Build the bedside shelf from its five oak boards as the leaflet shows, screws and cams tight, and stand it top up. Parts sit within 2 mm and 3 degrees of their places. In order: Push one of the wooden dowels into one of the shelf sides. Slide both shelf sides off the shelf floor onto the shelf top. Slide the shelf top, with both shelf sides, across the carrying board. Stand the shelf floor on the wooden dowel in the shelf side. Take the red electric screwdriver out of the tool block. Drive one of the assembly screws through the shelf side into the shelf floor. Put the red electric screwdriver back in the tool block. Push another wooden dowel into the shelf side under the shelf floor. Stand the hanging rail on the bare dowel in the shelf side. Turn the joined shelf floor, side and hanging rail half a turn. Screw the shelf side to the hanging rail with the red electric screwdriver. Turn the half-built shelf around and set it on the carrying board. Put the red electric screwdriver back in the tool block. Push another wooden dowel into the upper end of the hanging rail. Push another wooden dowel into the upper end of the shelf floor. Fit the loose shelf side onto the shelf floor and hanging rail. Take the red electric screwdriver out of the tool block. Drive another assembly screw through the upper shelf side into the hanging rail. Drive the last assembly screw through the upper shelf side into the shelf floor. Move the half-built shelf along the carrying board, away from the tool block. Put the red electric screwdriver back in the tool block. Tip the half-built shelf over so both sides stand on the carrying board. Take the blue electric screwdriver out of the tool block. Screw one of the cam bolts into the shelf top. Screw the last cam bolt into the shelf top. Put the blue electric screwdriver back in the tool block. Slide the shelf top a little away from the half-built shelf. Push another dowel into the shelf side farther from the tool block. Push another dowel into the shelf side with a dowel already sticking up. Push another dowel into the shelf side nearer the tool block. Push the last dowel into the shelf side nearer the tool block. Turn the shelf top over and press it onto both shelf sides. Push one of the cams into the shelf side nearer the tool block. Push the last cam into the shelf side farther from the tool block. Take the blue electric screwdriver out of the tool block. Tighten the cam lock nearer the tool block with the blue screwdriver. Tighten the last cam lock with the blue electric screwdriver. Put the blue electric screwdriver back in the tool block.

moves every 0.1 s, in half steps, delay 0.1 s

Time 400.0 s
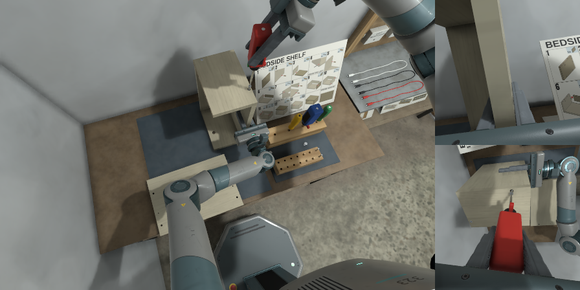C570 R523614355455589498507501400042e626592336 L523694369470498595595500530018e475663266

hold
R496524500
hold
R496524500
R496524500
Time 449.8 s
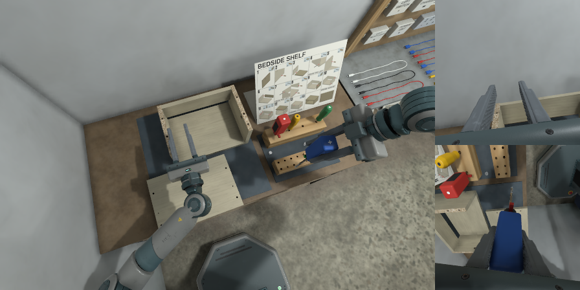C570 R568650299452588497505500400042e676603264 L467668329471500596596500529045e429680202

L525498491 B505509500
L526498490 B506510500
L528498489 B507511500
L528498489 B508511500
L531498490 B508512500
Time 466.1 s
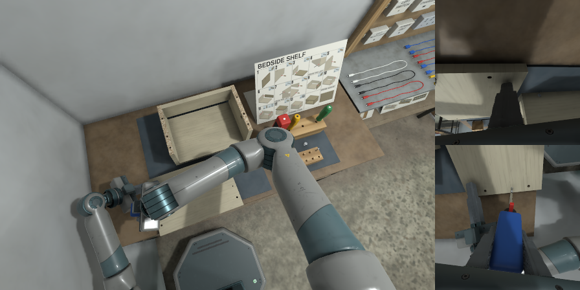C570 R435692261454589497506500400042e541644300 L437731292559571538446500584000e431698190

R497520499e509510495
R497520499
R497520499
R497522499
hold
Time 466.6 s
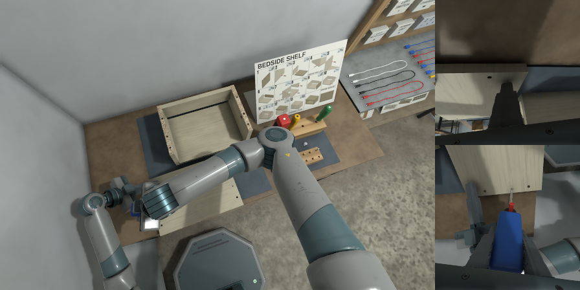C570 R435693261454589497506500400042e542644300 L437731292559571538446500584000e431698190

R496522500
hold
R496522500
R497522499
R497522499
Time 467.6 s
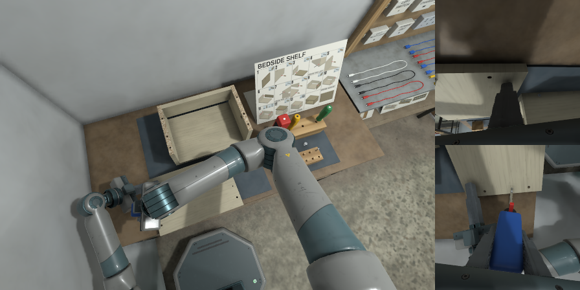C570 R435693261454589497507500400042e542644300 L437731292559571538446500584000e431698190

R497516499499504503500
R499510498
R500504500499502503500
R502498499500500500500
hold
hold
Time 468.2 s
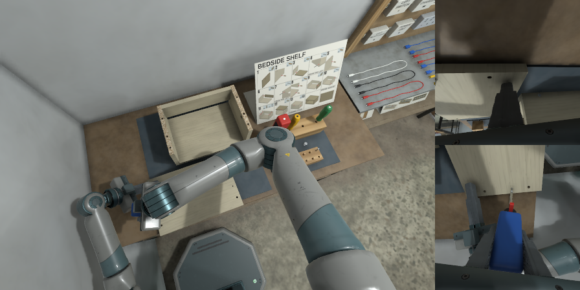C570 R435693262454589496508500400042e542644300 L437731292559571538446500584000e431698190

hold
hold
hold
hold
R502490499
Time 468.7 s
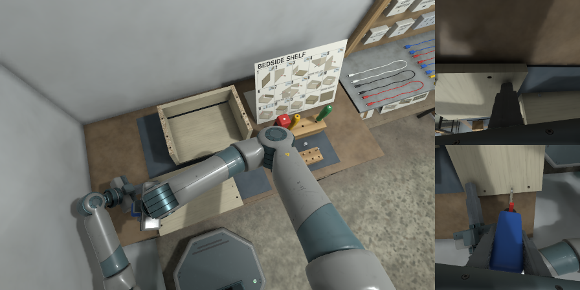C570 R435693261454589496507500400042e542644300 L437731292559571538446500584000e431698190

R502474499
R501452497
R504436500
R529438511498504501500
R560448526497510499500
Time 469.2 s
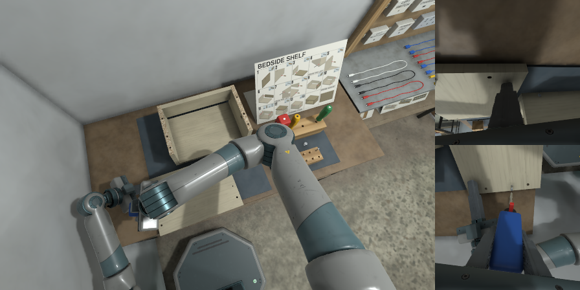C570 R436687261454589497507500400042e541640302 L437731292559571538446500584000e431698190

R600470543495516498500
R625484556494520497500
R642496560494522497500
R644498564495524496500e664478493
R645498561495526496500e662472482
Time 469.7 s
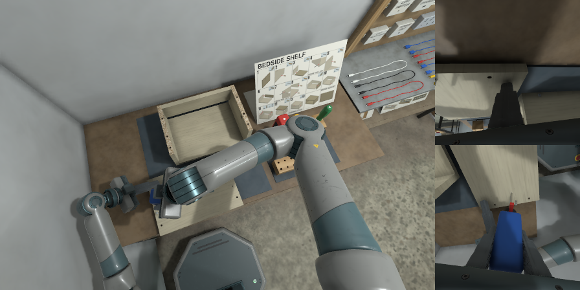C570 R459680272455589499494496400042e570635304 L437731292559571538446500584000e431698190

R645498561495526496500e662466470
R645498561497528495500e661464460
R645498561497530495500e658460450
R645498561497532495500e650456441
R644498559497532495500e643454431
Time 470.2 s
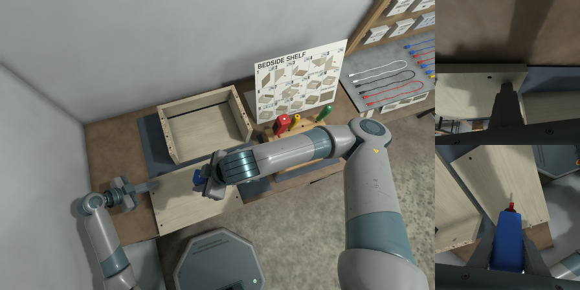C570 R491680287458590506473493404042e605627295 L437731292559571538446500584000e431698190

R645496558499534494500e636450423
R647496557502534495500e629442416
R648494554502534495500
R648494554502534495500
R646492555503534496500
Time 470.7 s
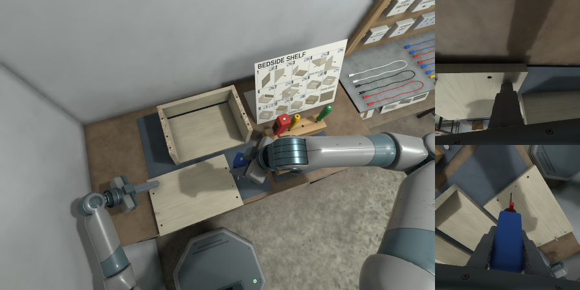C570 R523680300463592515449494414042e634615277 L437731292559571538446500584000e431698190

R647492553503534496500
R649490552503534496500
R648486550505534497500
R649486549505534497500
R649486549508536498500
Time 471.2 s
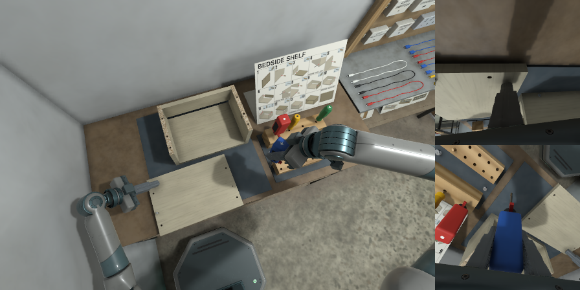C570 R556678312470592526429497430042e651601255 L437731292559571538446500584000e430698190

R651484548508536498500
R650484546509538500500
R650482546508538502500
R648482547508538502500
R642490544508536502500e513468446
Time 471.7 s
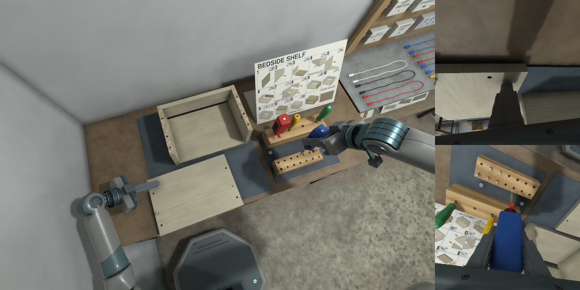C570 R589676323479590538412499452042e659588237 L437731292559571538446500584000e430698190

R626504539510534501500e510482460
R584528524507524501500
R543544510
R512536500
R499518498
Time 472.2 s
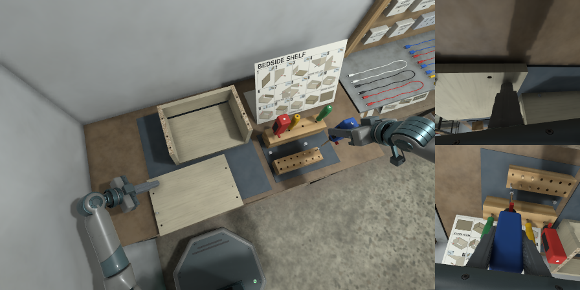C570 R610681330485588545405500469042e660587233 L437731292559571538446500584000e430698190

hold
hold
hold
hold
hold
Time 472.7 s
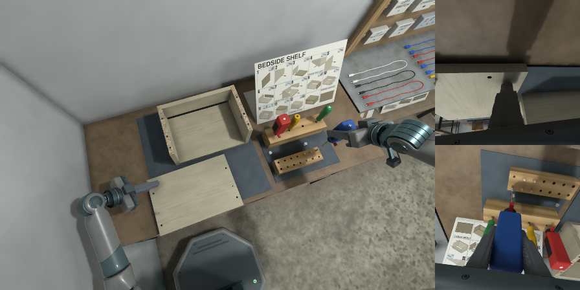C570 R610682330486588546405500469042e659587234 L437731292559571538446500584000e430698190

R495496496
hold
hold
hold
R496506497501500502500
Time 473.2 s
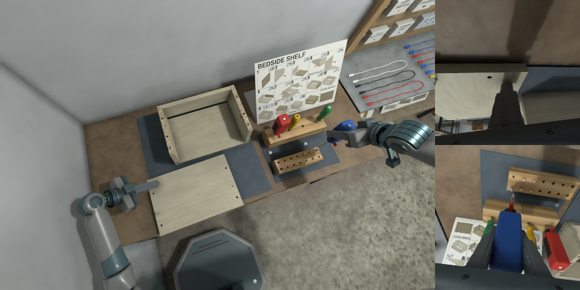C570 R610682330486588546405500469042e659587234 L437731292559571538446500584000e430698190

R496514497503500501500
R498514497
hold
hold
hold
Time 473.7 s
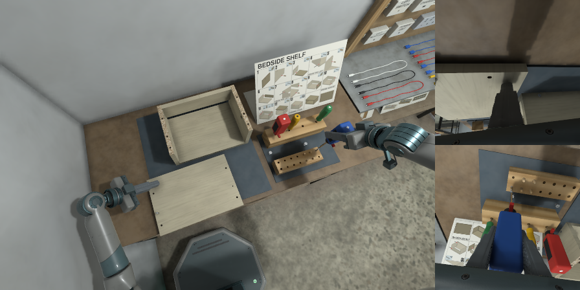C570 R610685330485587547405500469042e659587234 L437731292559571538446500584000e430698190

hold
R501496497
hold
hold
hold
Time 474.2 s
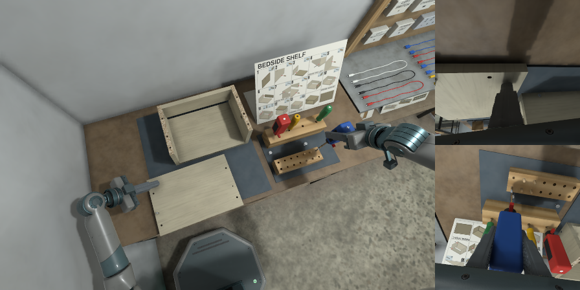C570 R610685330485587546405500469042e659587234 L437731292559571538446500584000e430698190

R499498498
R499502498
R497506499
R497506499
hold
R498506497
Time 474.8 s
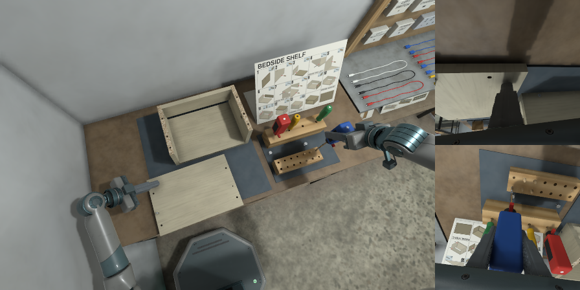C570 R610686330485587547405500469042e659588235 L437731292559571538446500584000e430698190

R499502498
hold
hold
hold
R499502498
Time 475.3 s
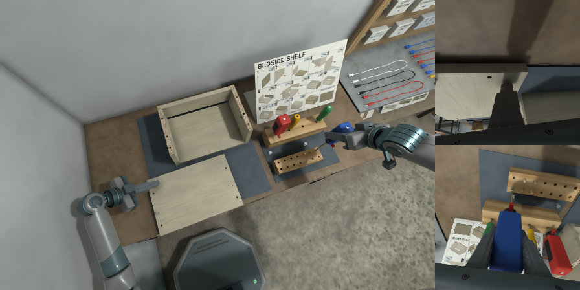C570 R610686330485587547405500469042e659588235 L437731292559571538446500584000e430698190

R497500499
R497500499
hold
hold
hold
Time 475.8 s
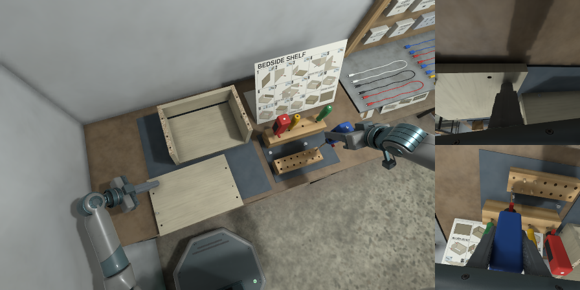C570 R610686330485587547405501469042e659588235 L437731292559571538446500584000e430698190

R498494497
R498488497
R499480498
R497472499
R497464499
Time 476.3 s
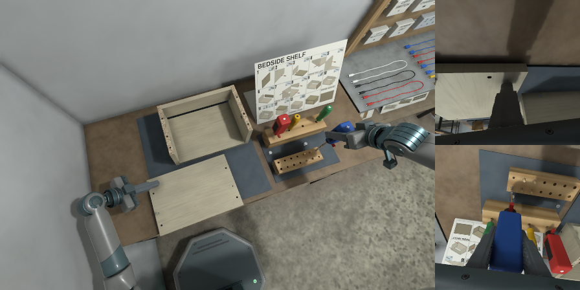C570 R610684330485587546405500470042e659587234 L437731292559571538446500584000e430698190

R496456497
R496450497
R498446497
R498460497
hold
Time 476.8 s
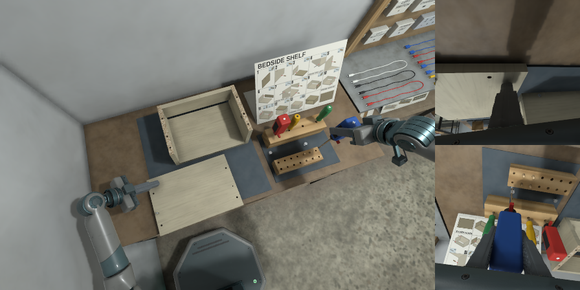C570 R610674330485587546405500470042e660584231 L437731292559571538446500584000e430698190

hold
hold
R483482494500494500500
R462472485499486498500
R423478470496472497500
R388496455496460497500
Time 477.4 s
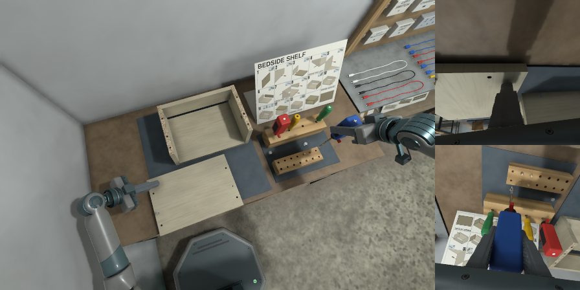C570 R606671329483588545406501465042e660584231 L437731292559571538446500584000e430698190

R359510446495450498500
R348514441496444500500
R346514438496442500500
R345514436496442500500
R345514433497440499500
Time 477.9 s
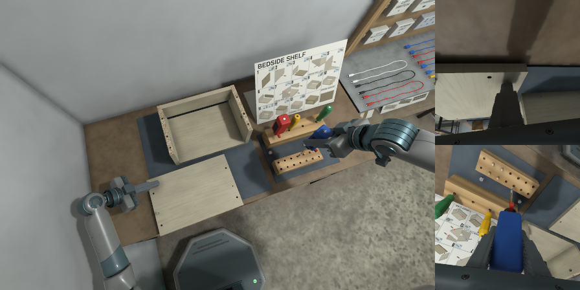C570 R579674318471589535424500435042e658590239 L437731292559571538446500584000e430698190

R347516432498438501500
R349516431498438501500e454564593
R350518429498438501500
R349516431499440503500
R351518430500440504500
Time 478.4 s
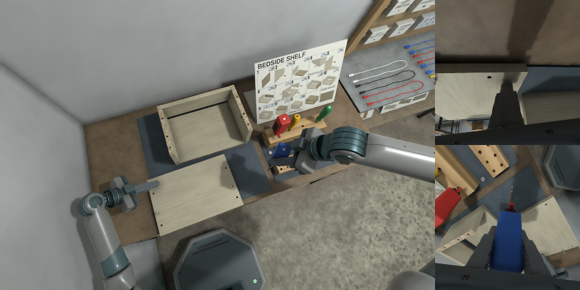C570 R543679302458590515465499406042e646607263 L437731292559571538446500584000e430698190

R356518432503444505500
R368522437503448505500
R402534452503464505500
R439544470502478503500
R473536485
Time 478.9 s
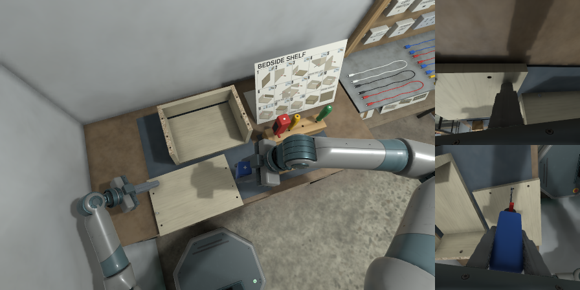C570 R515685290453588499502500400042e630621279 L437731292559571538446500584000e431698190

hold
hold
hold
R500502500
R503506501500498500500
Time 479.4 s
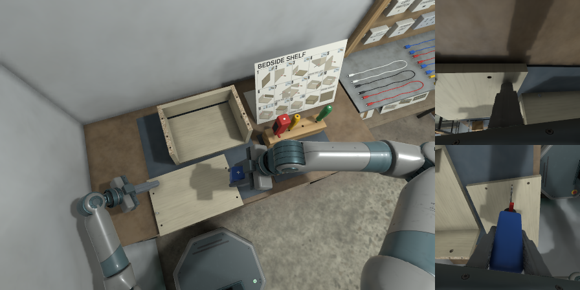C570 R513689289452588498505500400042e629623279 L437731292559571538446500584000e431698190

hold
hold
hold
hold
hold
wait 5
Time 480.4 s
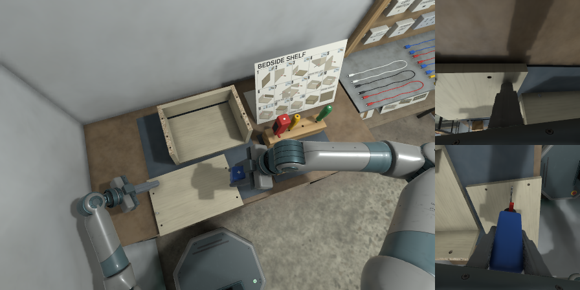C570 R514690289452588497505500400042e629623279 L437731292559571538446500584000e431698190

R500500500
R500502500
R499504498
R499504498
hold
hold
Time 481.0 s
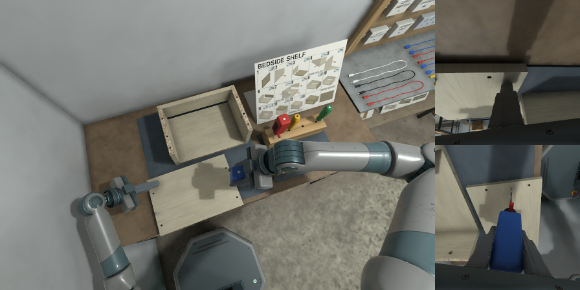C570 R514690289452588498505500400042e629623279 L437731292559571538446500584000e431698190

R498494497
R498486497
R496484497
hold
hold
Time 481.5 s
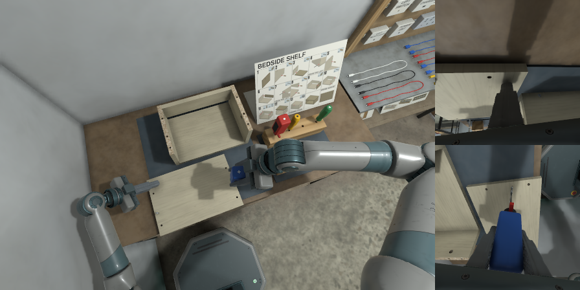C570 R514689289452588498505500400042e629623279 L437731292559571538446500584000e431698190

R499496498
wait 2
R498500497
R498504497502502499500
R498504497
hold
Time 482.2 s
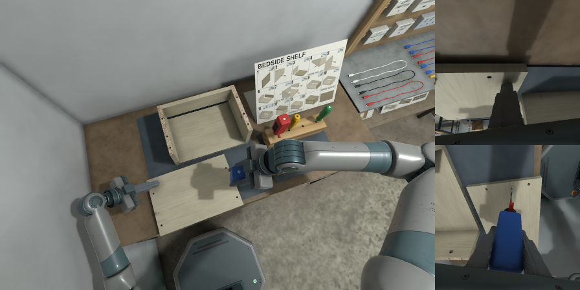C570 R514690289452588498505501400042e629623279 L437731292559571538446500584000e431698190

hold
hold
R498498497
R497498495
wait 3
R499500498
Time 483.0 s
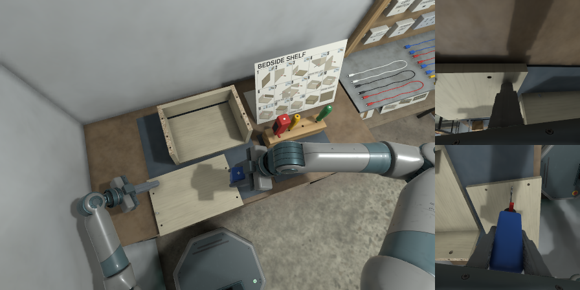C570 R514690288452588498505501400042e629624279 L437731292559571538446500584000e431698190

R499504498
hold
hold
hold
R498500497
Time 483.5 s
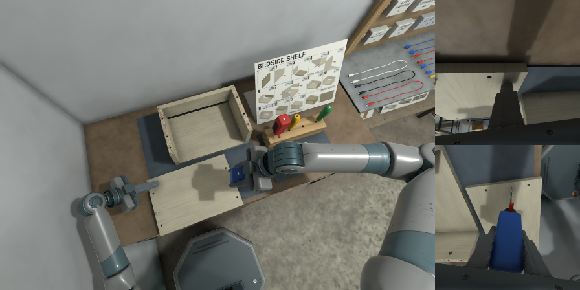C570 R514691289452588498505501400042e629624279 L437731292559571538446500584000e431698190

hold
R496502497
R497502499
R497504499499500498500
hold
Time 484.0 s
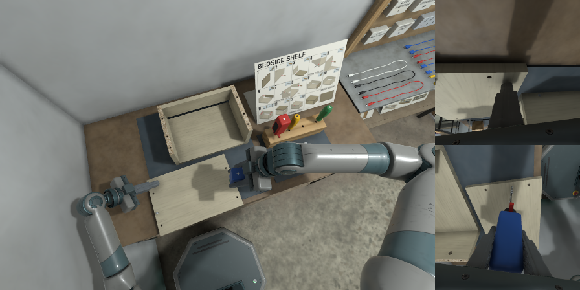C570 R513691289452588498505501400042e629624279 L437731292559571538446500584000e431698190

hold
hold
hold
hold
hold
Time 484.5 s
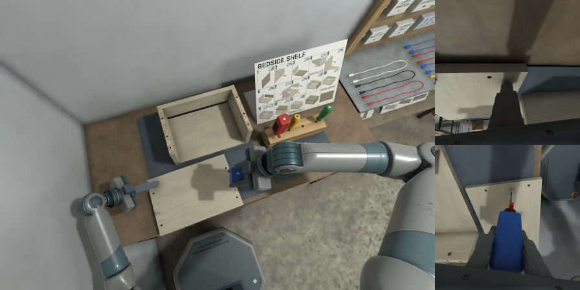C570 R513691289453588498505501400042e628624279 L437731292559571538446500584000e431698190

R498504497
hold
hold
hold
hold
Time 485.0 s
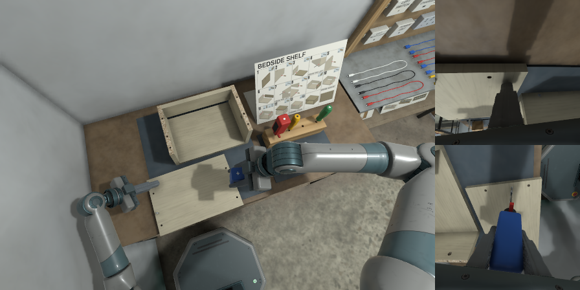C570 R513691288453588498505501400042e628624279 L437731292559571538446500584000e431698190

R499506498
R497508499
R496510497
R496512497
R496514497
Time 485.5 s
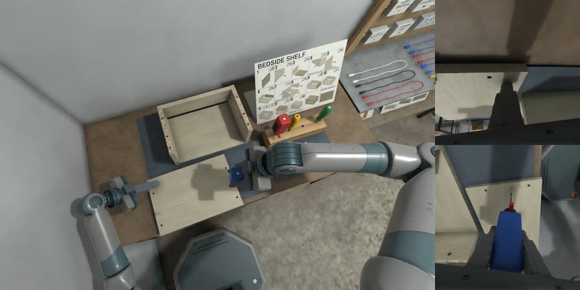C570 R513691289453588498505501400042e628625279 L437731292559571538446500584000e431698190

R496516497
R496518497
R496518497
R496520497
hold
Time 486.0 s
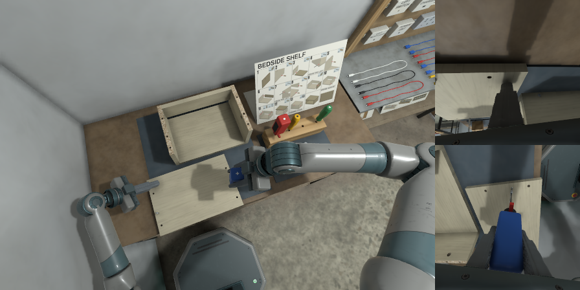C570 R513692289454589498505501400042e628625280 L437731292559571538446500584000e431698190

R496520497
R496520497
R496520497
R496520497
R496520497
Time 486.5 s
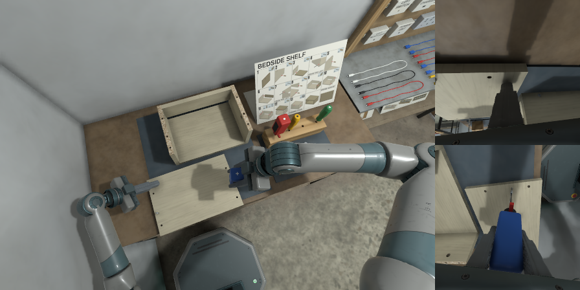C570 R513693289454589498506501400042e627625280 L437731292559571538446500584000e431698190

R496520497
R496520497
R496520497
R496520497
R496522497
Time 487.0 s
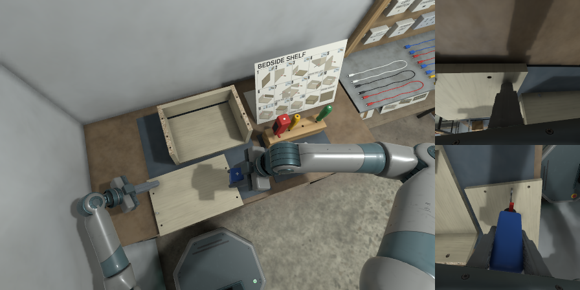C570 R513693289454589498506501400042e627625280 L437731292559571538446500584000e431698190

hold
R496522497
hold
hold
R496516497499504503500
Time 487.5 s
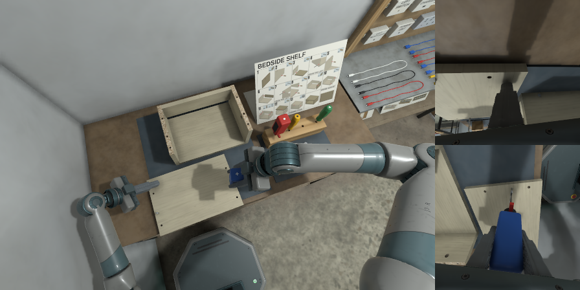C570 R513693288454589497507501400042e627626280 L437731292559571538446500584000e431698190

R496508497498502501500
R499502498
R499498498500500500500
R498496497
R498496497
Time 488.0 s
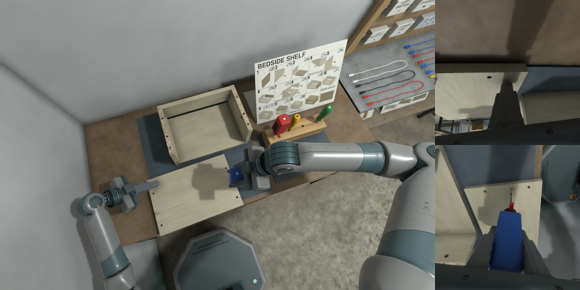C570 R513693289454589497507500400042e627625280 L437731292559571538446500584000e431698190

hold
hold
R499484498 L500502496500500500500
R499472498 L497492495e505498504
R499452498 L497472495
